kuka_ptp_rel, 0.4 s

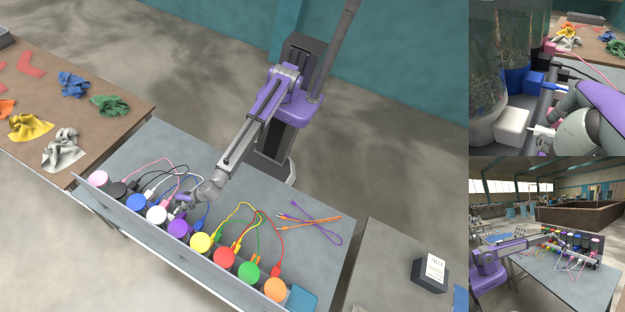R joints -3 84 277 -46 -67 120, 908 -77 158, 51 -5 -86, -8 -100 1, 0, tips 13 40 121, 16 63 122, 7 32 70, -8 29 64, -17 31 56. Torso joints 704. Base. Camera 1188 343 1309, -50 -26 -83, -54 84 6

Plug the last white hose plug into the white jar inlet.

PTP_REL {A1 0.54, A2 -0.03, A3 -10.7, A4 0.80, A5 2.49, A6 -2.45}
GRIP(0.6)
SET_thumb({thumb_x -0.5, thumb_y -4.8, thumb_z 5.6})
SET_index({index_x -2.0, index_y 7.3, index_z 6.0})
SET_middle({middle_x 0.0, middle_y 0.0, middle_z -1.2})
